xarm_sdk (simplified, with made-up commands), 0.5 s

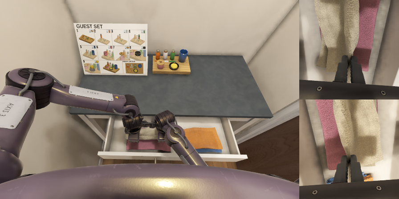R 355 -62 760, 0 0 -100, 100 -2 0, 5. L 354 72 761, 0 0 -100, -100 2 0, 6. Base. Head 0 57. Camera 124 1 1487, 54 0 -84, 0 -100 0
right.set_servo_cartesian([354.7, -61.5, 760.5, -179.8, 0.2, 88.8])
right.set_gripper_position(42)
left.set_servo_cartesian([353.6, 71.9, 760.7, 179.9, -0.1, -91.4])
left.set_gripper_position(44)
base.move(0.0, 0.0, 0.0)
head.move(0.1, 57.3)

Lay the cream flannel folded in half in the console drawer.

right.set_servo_cartesian([329.7, -60.9, 739.2, -179.8, 0.2, 88.9])
right.set_gripper_position(52)
left.set_servo_cartesian([327.2, 72.3, 739.5, 179.9, -0.1, -91.4])
left.set_gripper_position(54)
base.move(0.0, -0.1, 0.0)
head.move(0.2, 57.3)
